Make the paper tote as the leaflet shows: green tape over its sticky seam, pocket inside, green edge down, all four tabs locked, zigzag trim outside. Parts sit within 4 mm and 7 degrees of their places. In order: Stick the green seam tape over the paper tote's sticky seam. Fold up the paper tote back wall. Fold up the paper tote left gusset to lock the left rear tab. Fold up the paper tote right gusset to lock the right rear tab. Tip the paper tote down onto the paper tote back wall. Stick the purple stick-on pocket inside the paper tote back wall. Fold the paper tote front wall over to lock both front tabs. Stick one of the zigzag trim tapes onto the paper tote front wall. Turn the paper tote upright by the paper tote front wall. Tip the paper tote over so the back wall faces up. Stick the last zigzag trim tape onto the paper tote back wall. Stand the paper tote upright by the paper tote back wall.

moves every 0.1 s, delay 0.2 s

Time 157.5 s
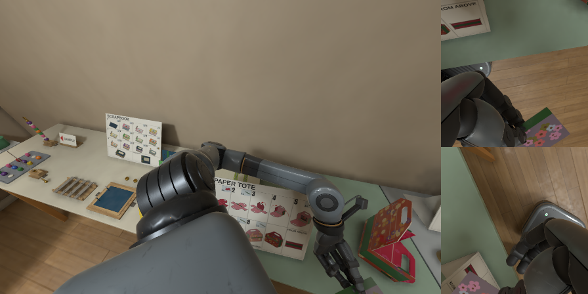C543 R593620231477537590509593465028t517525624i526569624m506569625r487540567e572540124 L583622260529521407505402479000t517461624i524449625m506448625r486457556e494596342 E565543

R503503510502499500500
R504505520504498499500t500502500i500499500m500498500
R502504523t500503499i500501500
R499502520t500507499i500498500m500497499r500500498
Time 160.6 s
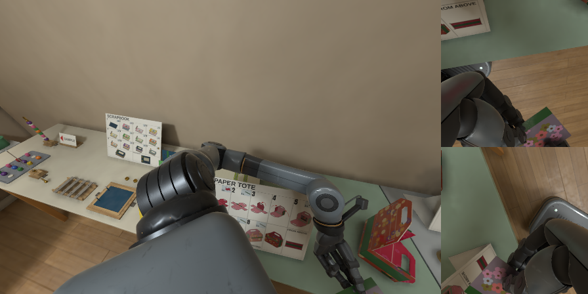C543 R592622244476534591511594468000t517539624i524555625m506555625r487540566e581549129 L583622260529521407505402479000t517461624i524449625m506448625r486457556e494596342 E565543

Rt501510496i500497498m500496497r500500497
Rr500500497
Ri500496499r500500497 Lt501489496
Rr500500497
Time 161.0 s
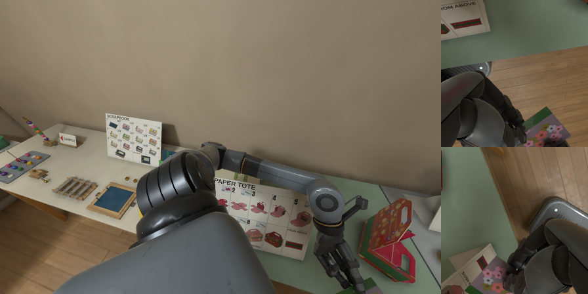C543 R592622244475534591511594468000t517540623i524555624m506554624r487540565e581549129 L583622260529521407505402479000t517461624i524449625m506448625r486457556e494596342 E565543

Rr500500497
Rr500500497
hold
Rr500501498 B500500499
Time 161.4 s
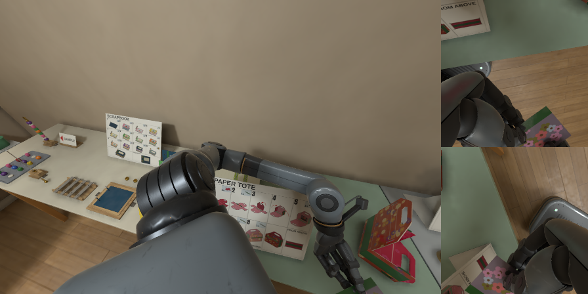C543 R592622244476534591511594468000t517541623i524554624m506554624r487540561e581549129 L583622260529521407505402479000t517461623i524449625m506448625r486457556e494596342 E565543

B499500493
B497500483
Rr500501499 B496500469
B495500455
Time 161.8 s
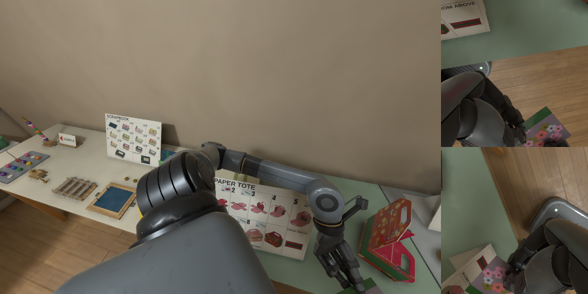C543 R592622244476534591511594468000t517541623i524554624m506554624r487541558e581549129 L583623259529521407505402479000t517461623i524449625m506448625r486457556e494596342 E565543

R500500497 B493500445
B492500437
B491501428
L499499500 B491501422
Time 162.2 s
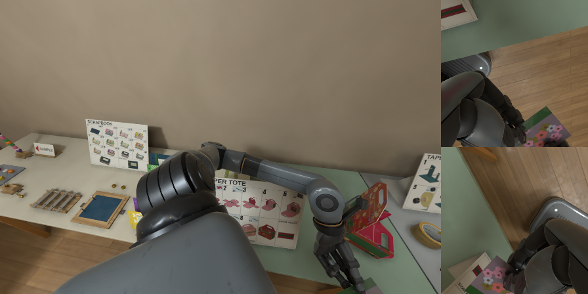C543 R592622244475534591511594468000t517541623i524554624m506554624r487542557e581549129 L583623259529521407505402479000t517461623i524449625m506448625r486457556e493596342 E565543

B490501419
R500500498 L500500499 B489501419
B489501420
B490501422
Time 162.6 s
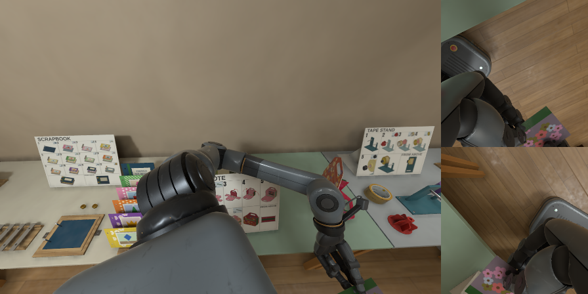C543 R592622244475534591511594468000t517541623i524554624m506554624r487542557e581549129 L583622259529521407505402479000t517461623i524449625m506448625r486457556e494596342 E565543

B491501427
B491501434
R500500501 B492500444
L499500502 B494500455
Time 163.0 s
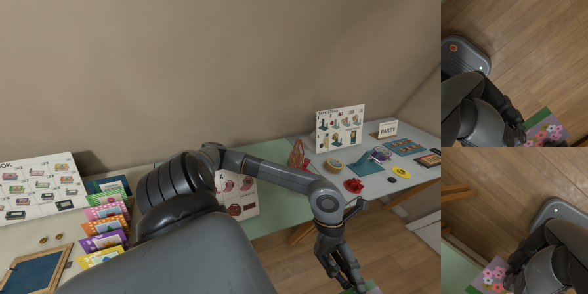C543 R593622243476534591511594468000t517541623i524554624m506554624r487542557e581549129 L583622259529521407505402479000t517461623i524449625m506448625r486457556e494596342 E565543

B495500467
R500500502500500500500 B497500479
hold
L500500502 B504500500
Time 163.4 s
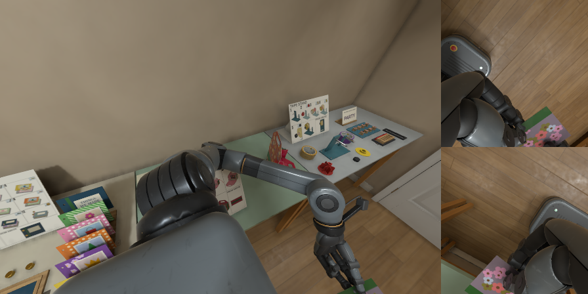C543 R592622244476533591511594468000t517541623i524554624m506554624r487542557e581549129 L583623259529521407505402479000t517461623i524449625m506448625r486457556e494596342 E565543

L500500502 B511500503
B520500503
R503501501 B529500505
R504501501 B537501507
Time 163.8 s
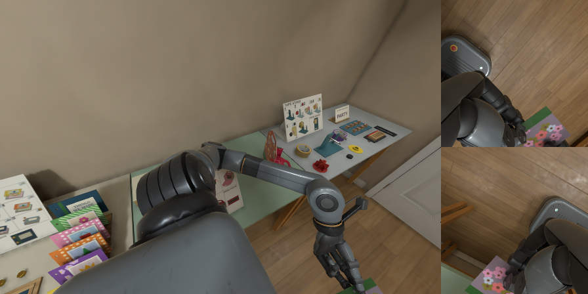C543 R593622244476533591511594468000t517541623i524554624m506554624r487542557e582549129 L584622260530521407505402479000t517461623i524449625m506448625r486457556e495596342 E565543

B544501507
B550501506
B556501504
B561501504
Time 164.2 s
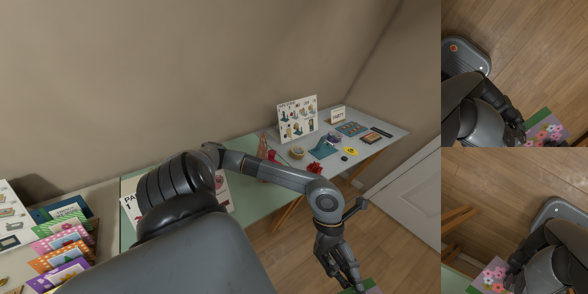C543 R592622244476533591511594468000t517541623i524554624m506554624r487542557e581549130 L583622260530521407505402479000t517461623i524449625m506448625r486457556e494596342 E565543

B564501503
B567502503
B568502502
B568501500
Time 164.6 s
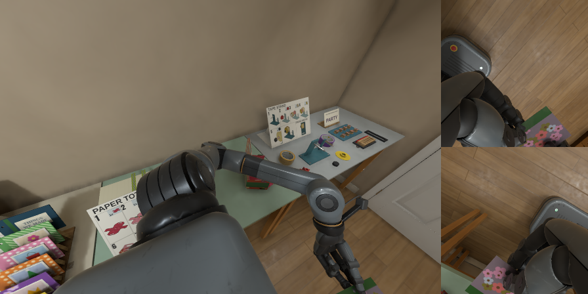C543 R593622244476533591511594468000t517541623i524554624m506554624r487542557e581549129 L583622260530521407505402479000t517461623i524449625m506448625r486457556e494596342 E565543

B568501497
B566501498
B563501498
B559501498
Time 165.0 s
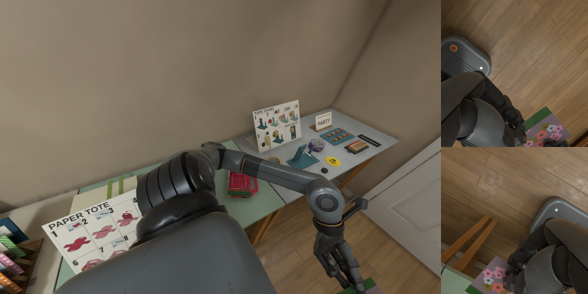C543 R592622244476534591511594468000t517541623i524554624m506554624r487542557e581549129 L583622260529521407505402479000t517461623i524449625m506448625r486457556e494596342 E565543

B555501498
B549501498
B542501498
B535500498
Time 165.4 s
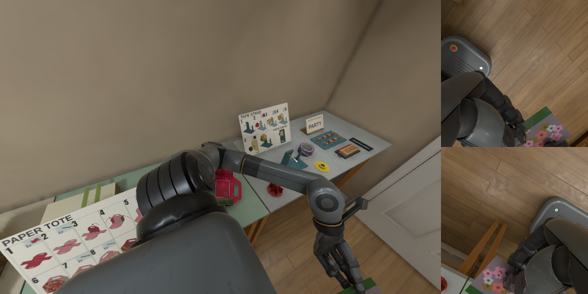C543 R592622244475533591511594468000t517541623i524554624m506554624r487542557e580549129 L583623260529521407505402479000t517461623i524449625m506448625r486457556e493596342 E565543

B527500498
B519500499
B510500500
B503500502
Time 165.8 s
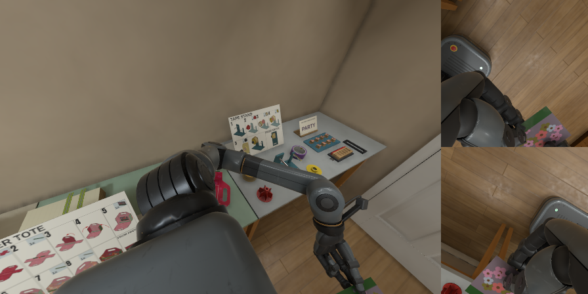C543 R592622244475534591510594468000t517541623i524554624m506554624r487542557e580549129 L583623259529521407505402480000t517461623i524449625m506448625r486457556e493596341 E565543

B499500508
B498500516
B497500526
L500500502 B497500534
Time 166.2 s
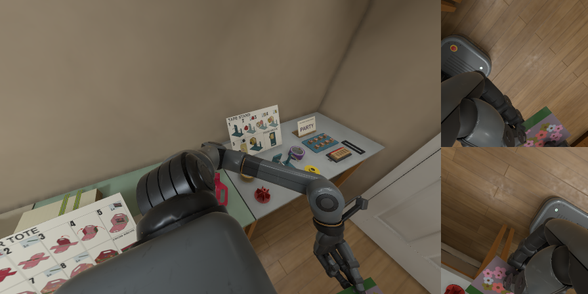C543 R592622244475533591511594468000t517541623i524554624m506554624r487542557e581549129 L583623260529521407505402479000t517461623i524449625m506448625r486457556e493596342 E565543

R500500502 B496500541
L499500502 B496500547
B495500553
B494500558
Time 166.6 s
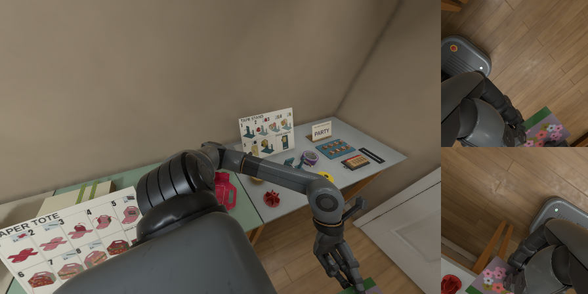C543 R592622244476533591511594468000t517541623i524554624m506554624r487542557e581549129 L583623260529521407505402479000t517461623i524449625m506448625r486457556e493596342 E565543

R500500500 B493500563
R500500500500499500500 B493500569
B493500574
B493500578
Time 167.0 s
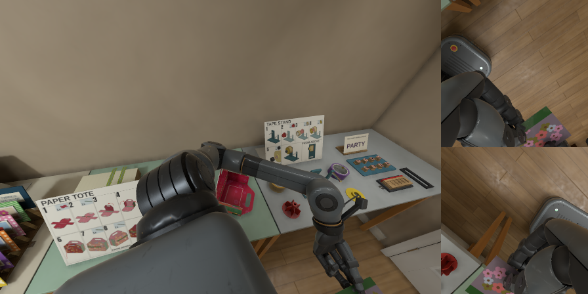C543 R592622244476533591511594468000t517541623i524554624m506554624r487542557e581549129 L583622260529521407505402479000t517461623i524449625m506448625r486457556e493596342 E565543

B492500581
L499499501 B491500583
B491500584
B492500584
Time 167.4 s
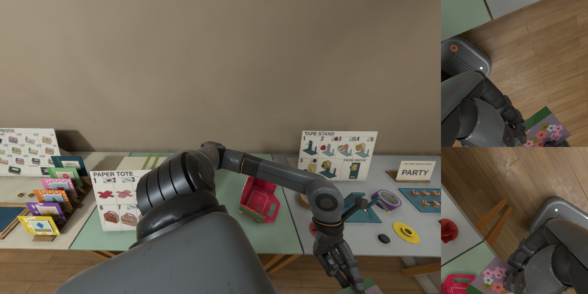C543 R592622244475533591511594468000t517541623i524554624m506554624r487542557e581550129 L583623260529521407505402479000t517461623i524449625m506448625r486457556e493596342 E565543

B492500584
R501500500 B492500582
B492500579
B492500577
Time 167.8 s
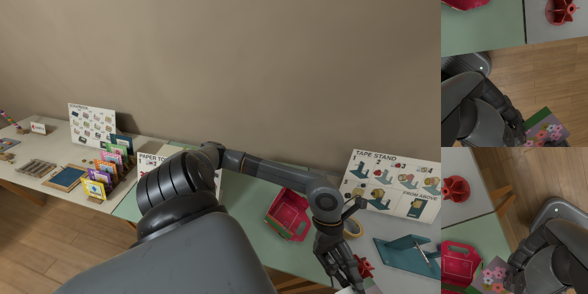C543 R592622244475533591511594468000t517541623i524554624m506554624r487542557e581550129 L583622260529521407505402479000t517461623i524449625m506448625r486457556e493596342 E565543

L499500500 B492500573
B493500568
Rt502508497i500495498r500501499 B494500563
B494500557
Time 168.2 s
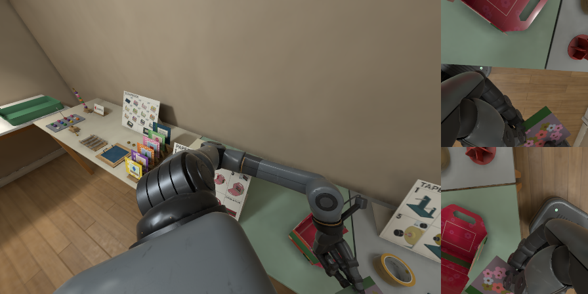C543 R592622244475533591511594468000t517541623i524554624m506554624r487542557e581550129 L583622260529521407505402479000t517461623i524449625m506448625r486457556e493596342 E565543

L501500499 B495500550
R500500498 B495500542
B496500534
B497500527
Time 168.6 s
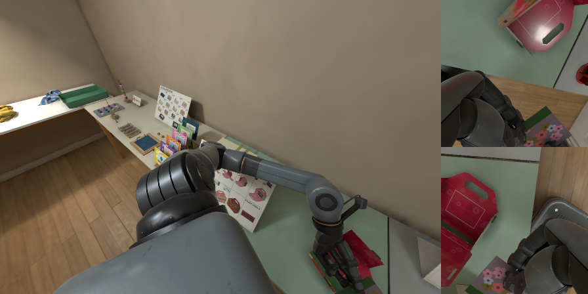C543 R592622244475533591511594468000t517540623i524554624m506554624r486543556e581550129 L583623260530521407505402479000t517461623i524449625m506448625r486457556e493596342 E565543

B498500519
R501500499 B498500511
R501500499500501500500 L501500500
hold
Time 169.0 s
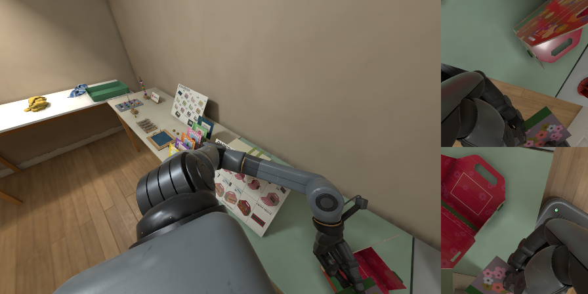C543 R592622244475533591511594468000t517540623i524554624m506554624r486543556e581550129 L583622260529521407505402479000t517461623i524449625m506448625r486457556e494596342 E565543

hold
R500500499
hold
hold
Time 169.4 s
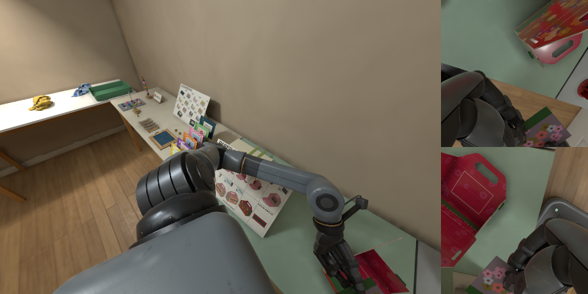C543 R592622244476533591511594468000t517540623i524554624m506554624r486543556e581549129 L583622260529521407505402479000t517461623i524449625m506448625r486457556e494596342 E565543

R500500500 L500500500 E497501
E482502
E456505
E424509
E394512
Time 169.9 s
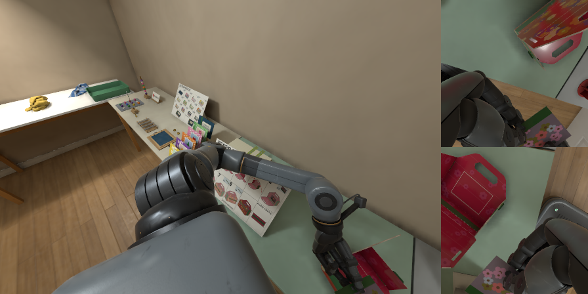C543 R592622246474533591511594469000t517540623i524554624m506554624r486543556e583549131 L583622261531521407505402479000t517461623i524449625m506448625r486457556e491596342 E564543

E370515
E353517
E344518
L499500500 E345517
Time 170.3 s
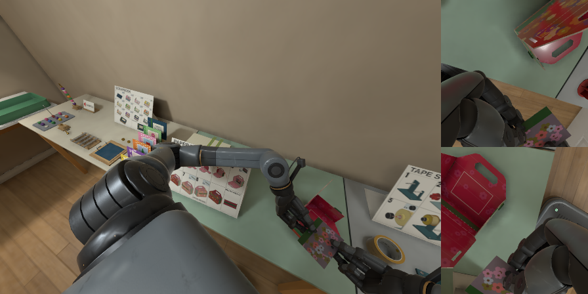C546 R579621281440533573523594476000t517540623i524554624m506554624r486543556e615548171 L564622291565521427513402483000t517461623i524449625m506448625r486457556e448595329 E541546

E357516
E376514
E403511
E436507
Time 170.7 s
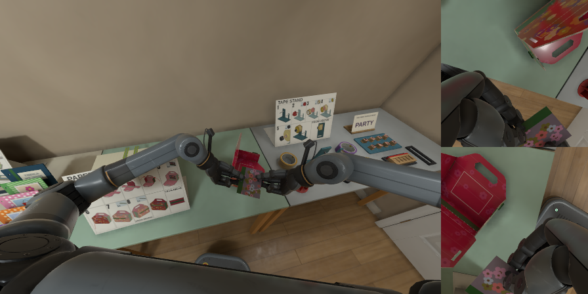C550 R530620319408533520533594495000t517540623i524554624m506554624r486543556e627547256 L512620318596521484521402495000t517461623i524449625m506448625r486457556e398594275 E502550

R500500500
hold
hold
hold
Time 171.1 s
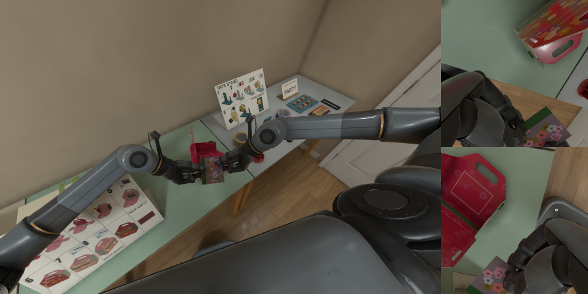C552 R499619324407533488533594506000t517540623i524554624m506554624r486543556e611546298 L482619317596521517521402502000t517461623i524449625m506448625r486457556e389593238 E482552

hold
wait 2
L500498500t500495498i500502499m500502499
L501497500t500501500i500501500m500501500
L501497500i500499500m500499500
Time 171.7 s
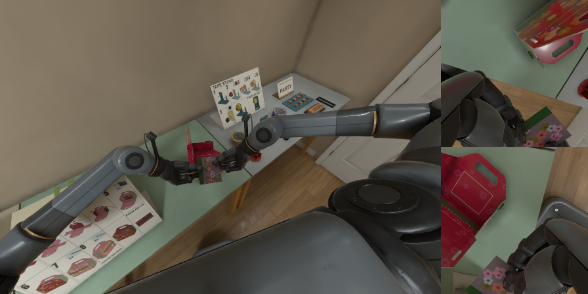C552 R497619324407533486533594507000t517540623i524554624m506554624r486543556e610546299 L481619316596521519521402503000t517461623i524448625m506448625r486457556e389593237 E481552

L501498500
L500498500t500501500i500496501m500498500
L499497500t500498500i500498501m500500501
L492498498t500504500i501493500m500494500
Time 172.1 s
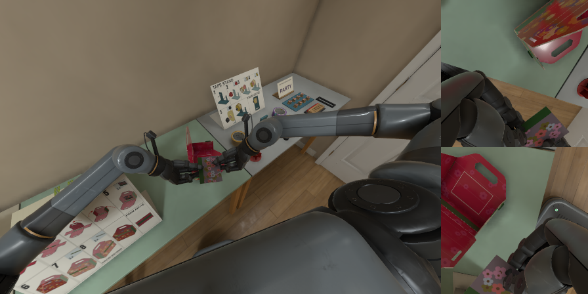C552 R497619324407533486533594507000t517540623i524554624m506554624r486543556e610546299 L481618316596521519521402503000t516463624i524449625m506447625r486457556e389593237 E481552

L485499497t500502500i501495498m500497500r500501503
R501500500 L477499496t500507500i501488498m500492499r500501505
R502502503 L473498495499499500500t500502500i501495498m500498500r500502506
R501512518501500496500 L482493496492494500500t500506500i501494499m500495499r500501505
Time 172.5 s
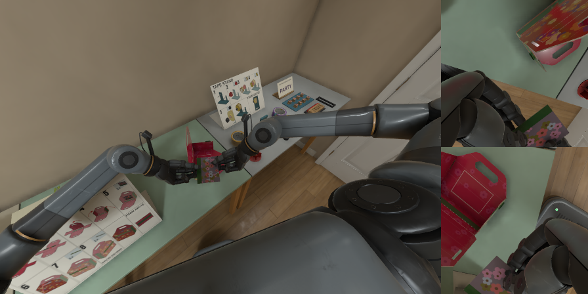C552 R497619323407533486532594507000t517540623i524554624m506553624r486543556e610546300 L477617316596521519521402502007t516465624i525441625m506442626r487458558e387591235 E481552

R500524534501501493500 L497489500485489501500i500500501r500501505
R500529544501501492500 L508486504480485501500t500509500i500495501m500491500
R500531545501501491500 L514485506477482501500t500504500i500499501m500496500
R500530543502501491500 L515484505476482501500t500507500i501494500m500493500r500500501
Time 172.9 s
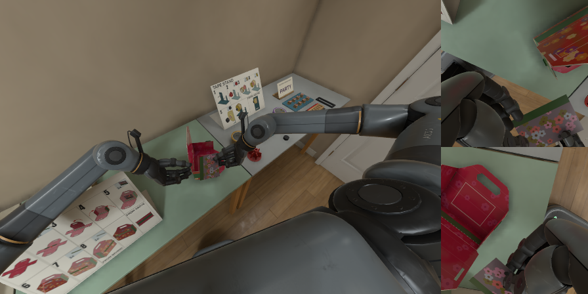C552 R498626334409540487539592508000t518541623i524554624m506553624r486543556e607550304 L471614315593525526520404520019t516471624i525435625m506437624r487459565e385588234 E481552

R500528541502501491500 L515483503476482501500t500502500i500498500m500498500
R499528541502501491500 L515482503476482501500t500507500i501494500m500494500r500500501
R499529541502501491500 L514483504476482501500t501502500i500499500m500499500
R499529542502502491500 L514484506476482501500t501507500i501494500m500494500
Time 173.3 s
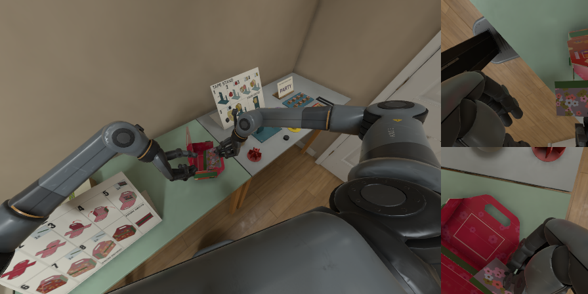C552 R497639353415551488551586509000t518541623i524554624m506553624r486543556e597560313 L478607317583538540510419557031t516477624i526430625m506430625r487459566e387585246 E481552

R498530540502502491500 L515485507476482501500t500501500i500498500m500498500
R493530528502501493500t500508497m500498499 L514486506477482501500t500506500i501493500m500493500
R488531515 L512488505477481501500t500501500i500498500m500498500
R483531505 L510491505476481501500t500506500i501494500m500494500
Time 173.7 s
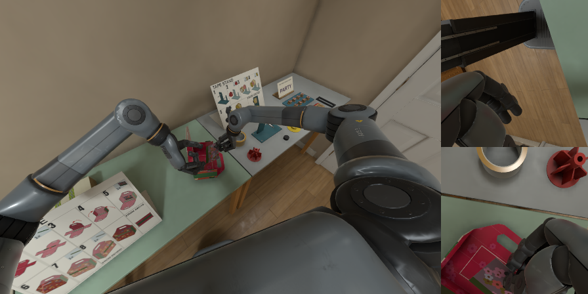C552 R497653370422562491561578510000t518541623i524554624m506553624r486543556e584567320 L484601320571555544491445583041t517482624i526425625m506425625r487459567e392583259 E481552

R483529499 L510493506476482501500t500501500i500499500m500499500
R489518498 L509496508477482501500t500507500i501494500m500494500
R497506499 L508499508478481501500t500501500i500498500m500498500
L507502507484480503500t500506500i501493500m500493500
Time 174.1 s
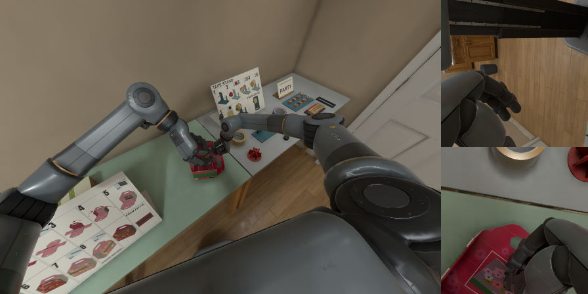C552 R490666372423563491562577510000t517541623i524554624m506554624r486543556e572576322 L488597323558571539467477592050t517486624i527420625m506420625r487459567e398580268 E481552

L507504506492478507500t500502500i500498500m500498500e501499502
L505508505500476511500t500507500i501493500m500493500
L505511506505475513500t500503500i500498500m500498500
L503514507507475514500t500507500i501493500m500493500
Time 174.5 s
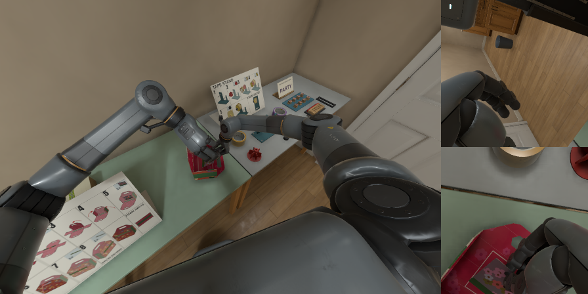C552 R490666372423563492563577510000t517541623i524554624m506554624r486543556e571577322 L490599326540583539440491579060t517491624i527415625m506415625r487459567e401580271 E481552

L502517507508476515500t500504500i500497500m500497500
L501521508507475515500t500508500i501493500m500492500
L501524509507475515500t500504500i500497500m500496500
L500526509507475515500t500507500i501493500m500493500
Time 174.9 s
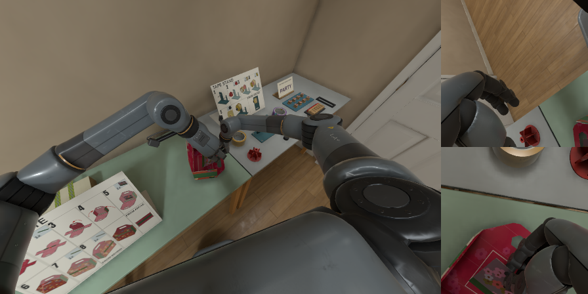C552 R490666372423563492563577510000t517541623i524554624m506554624r486543556e572577322 L490606330503582557419468550072t517498624i528409625m506409625r487459567e400574273 E481552

L499528509507475515500t500504500i500496500m500496500
L498529510507475515500t500505500i501494500m500494500
L497529511507475515500t500503499
L497530511507475515500t500505499i500496499m500495500
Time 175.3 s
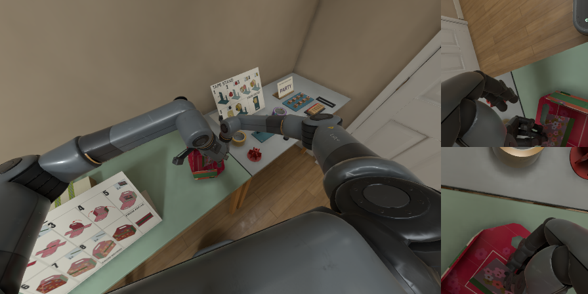C552 R490666372423563492563577510000t517541623i524554624m506554624r486543556e571577322 L489618334462572558417446514087t516505624i528401625m506402625r487459567e406569280 E481552

L497530511507475515500m500497500
L498530512507475515500t501504499i500496499m500495500
L498528511507477514500t501503499
L498517506504486508500
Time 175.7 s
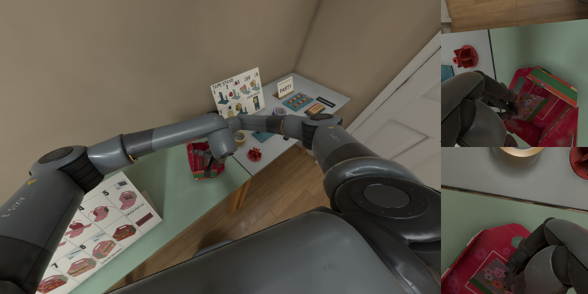C552 R490666372423563492563577510000t517541623i524554624m506554624r486543556e571577322 L486631339427554543434429478096t516510623i529399625m506396625r487459567e422571288 E481552

L499506501501495502500
Li500499500
R498500499 L498500498500500500500
hold
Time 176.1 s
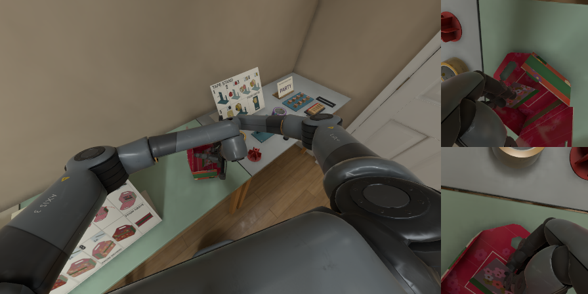C552 R490666372423563492562577510000t517541623i524554624m506554624r486543556e571577322 L485637341416544531447424463096t517513622i529394624m506393625r487459567e433574290 E481552

hold
hold
R501500500 L501500500t505497501i500496499
Lt531479502i501491496m500492498r500501507
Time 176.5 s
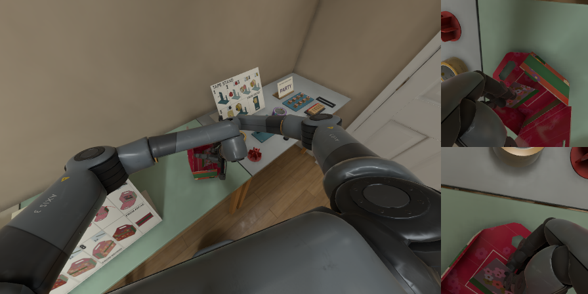C552 R489666372423563492562577510000t517541623i524554624m506554624r486543556e571577322 L485637341416544531447424463096t517513622i529395624m506393625r487459567e434574290 E481552

Lt555449491i503476486m500482495r500493531
Lt553422471i503471480m500468487r497453551
Lt519412455i503475479m500469485r492403526
Lt487432461m500477486r492411501
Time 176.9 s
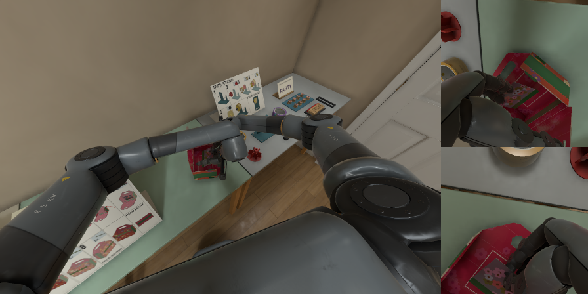C552 R490666372423563492563577510000t517541623i524554624m506554624r486543556e571577322 L485637341416544531447424463085t563481620i531378615m506380622r487458589e434574290 E481552

R500499500 Li501493492m500486488
Lt485488495i500498498m500495495r499488491
Lt493501505i499505506m500523515r501507505
Lt492511513i498519517m500579518r505552517
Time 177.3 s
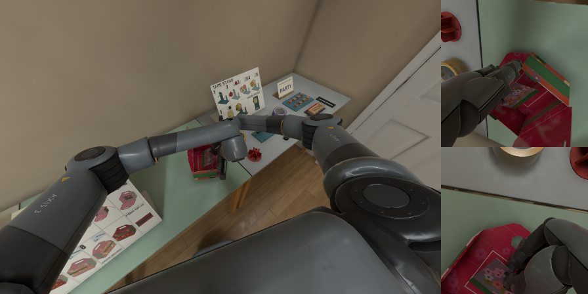C552 R490666372423563492563577510000t517541623i524554624m506554624r486543556e571577322 L485637341416544531447424463030t564400576i533358597m506349604r479363604e434574290 E481552

Lt485517516i497523518m500605479r508592491
Lt478519515i497523515m500578443r507584452
Lt483512507i498515508r503545445
Lt490505500
